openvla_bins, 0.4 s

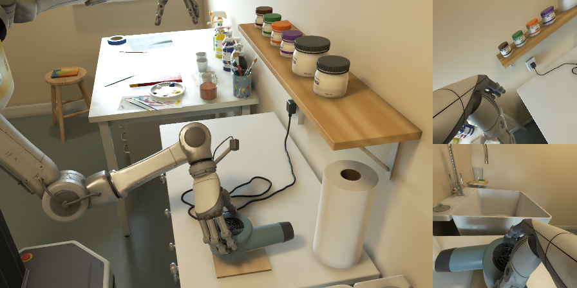R 40 204 937, 48 78 39, -21 53 -82, 94, tips 9 -10 133, 25 98 136, 7 102 135, -11 101 131. L -131 -404 1318, 3 84 54, -98 12 -14, 104, tips 9 10 133, 25 -112 135, 7 -113 135, -11 -113 131. Camera 1553, -3 -84 -54

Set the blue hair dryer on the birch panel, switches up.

129 139 135 129 128 128 194 128 127 128 128 128 128 129 128 128 128 128 128 128 128 128 128 128 128 255 128 128 128 128 128 128 128 128 128 128 128 128
